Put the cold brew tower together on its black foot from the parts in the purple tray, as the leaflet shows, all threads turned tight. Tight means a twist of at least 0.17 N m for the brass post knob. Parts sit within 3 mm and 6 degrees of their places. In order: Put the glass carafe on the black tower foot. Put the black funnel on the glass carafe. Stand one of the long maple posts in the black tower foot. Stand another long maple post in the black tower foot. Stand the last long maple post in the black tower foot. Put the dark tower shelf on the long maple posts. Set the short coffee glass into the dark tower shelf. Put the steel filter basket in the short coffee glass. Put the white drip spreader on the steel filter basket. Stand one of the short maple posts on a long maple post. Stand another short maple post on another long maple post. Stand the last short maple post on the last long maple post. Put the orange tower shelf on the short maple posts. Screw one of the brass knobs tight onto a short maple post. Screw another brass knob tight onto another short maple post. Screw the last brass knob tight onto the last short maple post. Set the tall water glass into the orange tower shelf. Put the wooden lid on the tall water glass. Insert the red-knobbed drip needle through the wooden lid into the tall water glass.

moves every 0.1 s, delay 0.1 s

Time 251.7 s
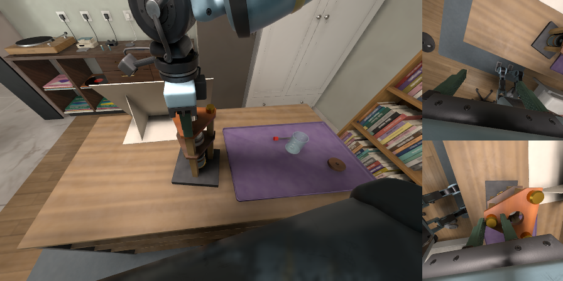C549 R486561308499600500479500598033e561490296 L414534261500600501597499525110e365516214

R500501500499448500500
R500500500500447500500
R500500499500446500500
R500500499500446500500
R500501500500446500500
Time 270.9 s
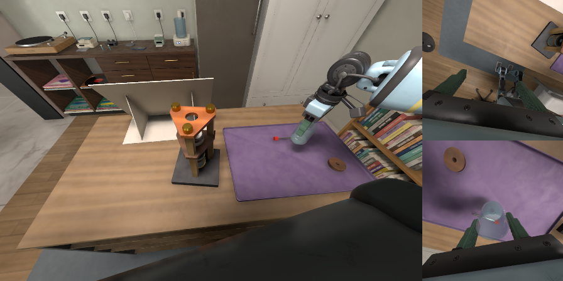C549 R584589339499600501420500440058e633533279 L414533261500600501597499525110e365516214

R468463495500499500500
R463465493
R460467493500499500500e481478516
R460468493499499500500e478476517
R460468493e477477516
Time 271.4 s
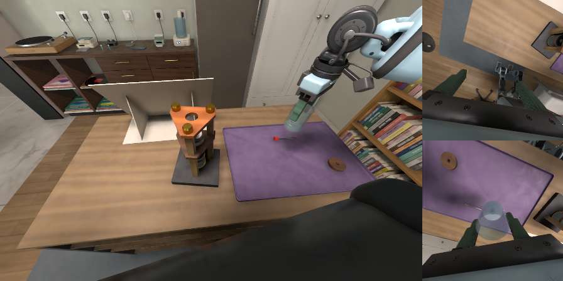C549 R566570336500600501421500438058e624522287 L414534261500600501597500525110e365516214

R460469493500499500500e476479515
R459470492e473477514
R458472492
R457472493500499501500
R457475492
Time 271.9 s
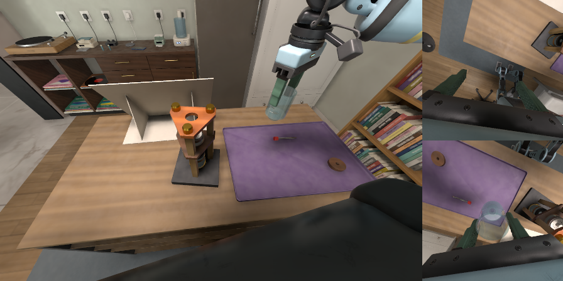C549 R543554332500600500422500437058e608510295 L414534261500600501597500525110e365516214

R456476492500499500500
R454477492e462478508
R454479492
R454481491500499500500
R453483491
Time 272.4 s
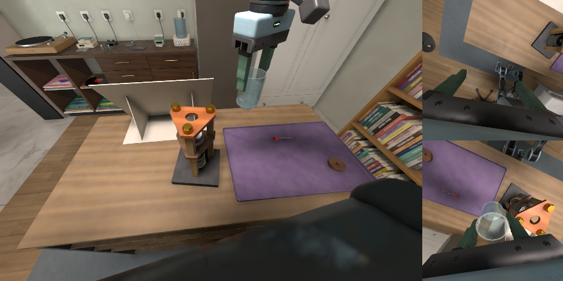C549 R519542327500600500423500436058e587500300 L414534261500600501597500525110e365516214

R452484492
R452485492501499501500e456487499
R454488491e457489497
R459494492500499500500e461495498
R471507494e475501501
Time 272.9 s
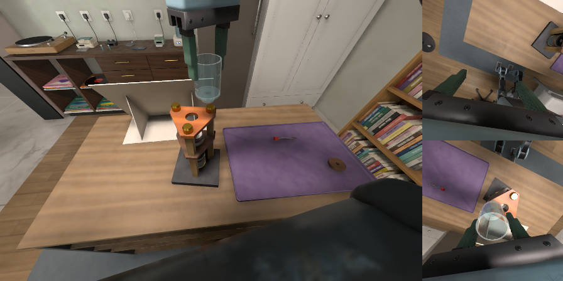C549 R493534322500600500424499435058e564495300 L414534261500600501597500525110e365516214

R485520498
R495524500
R499520500
R500511500
hold
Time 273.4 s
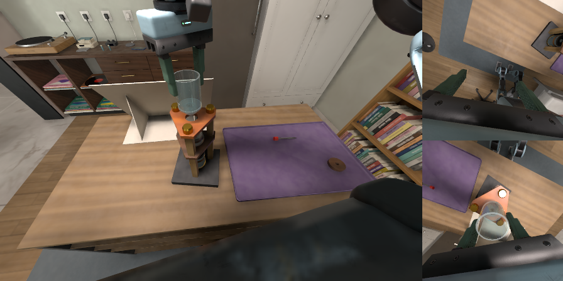C549 R487544321500600499425499434058e561499303 L414534261500600501597499525110e364516214

hold
hold
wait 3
R500504500
R500507500
R500506500
